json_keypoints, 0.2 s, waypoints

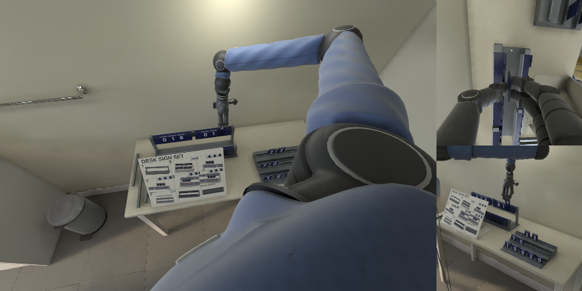R 644 -546 233, -6 5 -100, -86 51 7, 0, tips 0 -10 176, 15 10 177, -15 9 178. Base. Head -41 52. Camera 113 -59 953, 46 -40 -79, -65 -76 0
{"arm": {"points": [650.9, -551.0, 352.9, 652.9, -550.7, 232.5, 635.8, -540.5, 233.9], "thumb": [0.0, -10.0, 175.6], "index": [15.2, 10.0, 177.1], "middle": [-15.2, 9.5, 177.6]}, "base": [0.0, 0.0, 0.000], "head": [-0.713, 0.905]}

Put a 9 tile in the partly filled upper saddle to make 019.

{"arm": {"points": [652.8, -553.0, 352.2, 656.3, -552.6, 231.8, 638.8, -542.1, 233.1], "thumb": [0.0, 21.4, 156.3], "index": [15.2, -13.8, 164.3], "middle": [-15.2, -16.1, 164.7]}, "head": [-0.710, 0.905]}
